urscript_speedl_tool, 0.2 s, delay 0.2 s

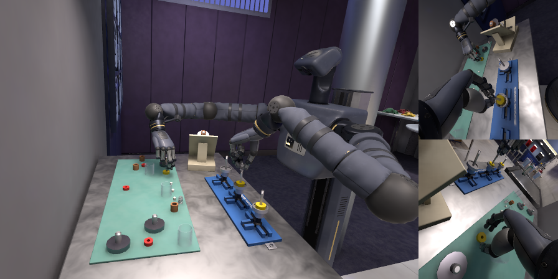R -143 377 920, -1 100 0, 57 0 -82, 35, tips 15 22 125, 24 72 126, 6 72 125, -10 40 66, -22 39 59. L 129 280 729, 0 100 0, 77 0 -64, 7, tips 15 -35 124, 24 -57 125, 7 -58 125, -10 -42 57, -22 -41 52. Base. Camera 1281, 2 27 96, 100 -8 0

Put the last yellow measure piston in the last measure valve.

speedl(in_tool([0.000, 0.000, 0.000, 0.00, 0.00, 0.00]), a=5) # right
rq_move(161) # right
set_thumb([0.000, 0.000, 0.000]) # right
set_index([0.000, 0.000, 0.000]) # right
set_middle([0.000, 0.000, 0.000]) # right
set_ring([0.000, 0.000, 0.000]) # right
set_little([0.000, 0.000, 0.000]) # right
speedl(in_tool([0.000, 0.000, 0.000, 0.00, 0.00, 0.00]), a=5) # left
rq_move(255) # left
set_thumb([0.000, 0.000, 0.000]) # left
set_index([0.000, 0.000, 0.000]) # left
set_middle([0.000, 0.000, 0.000]) # left
set_ring([0.000, 0.000, 0.000]) # left
set_little([0.000, 0.000, 0.000]) # left
set_base([0.000, 0.000, 0.00])
